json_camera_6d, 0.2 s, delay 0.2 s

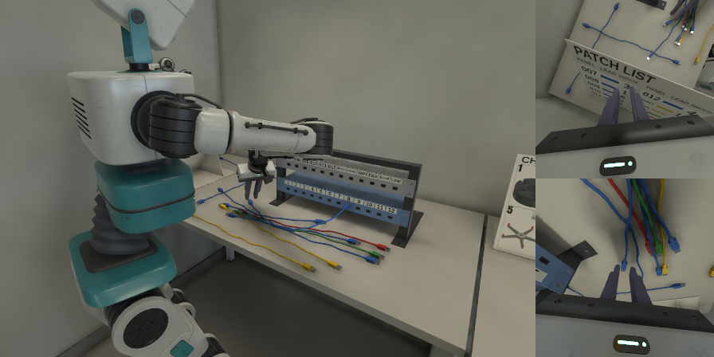R -64 65 1156, -16 64 76, -95 11 -29, 23. L -350 -251 1356, 34 89 31, -11 36 -93, 23. Base. Camera 530, 0 -93 -36
{"right": {"position": [-0.064, 0.065, 1.156], "rotation": [0.268, 0.764, -0.587, -0.950, 0.109, -0.292], "gripper": 0.023}, "left": {"position": [-0.350, -0.251, 1.356], "rotation": [0.935, -0.279, -0.219, -0.109, 0.360, -0.926], "gripper": 0.023}, "base": [0.000, 0.000, 0.000]}

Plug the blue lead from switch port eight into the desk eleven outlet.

{"right": {"position": [-0.068, 0.091, 1.178], "rotation": [0.277, 0.766, -0.581, -0.948, 0.118, -0.296], "gripper": 0.023}, "left": {"position": [-0.350, -0.251, 1.356], "rotation": [0.935, -0.279, -0.219, -0.110, 0.360, -0.926], "gripper": 0.023}, "base": [0.000, 0.000, 0.000]}
